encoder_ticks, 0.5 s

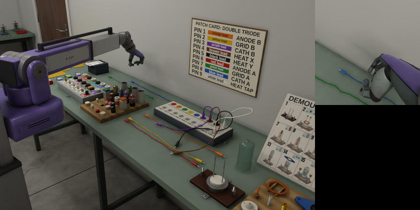R joints -12 89 217 -10 -56 31, 840 158 143, -3 14 -99, 97 -23 -6, 7, tips 18 29 104, 18 66 105, 7 37 86, -8 31 78, -18 32 70. Torso joints 714. Base. Camera -435 -1044 708, 70 56 -43, 63 -78 1
1915,3057,217,1935,1416,2399,7,18,29,104,18,66,105,7,37,86,-8,31,78,-18,32,70,714,0,0,2048

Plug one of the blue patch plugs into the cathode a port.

1891,3017,249,1918,1450,2427,7,17,28,104,18,67,105,7,36,86,-8,31,78,-18,32,70,714,0,0,2048
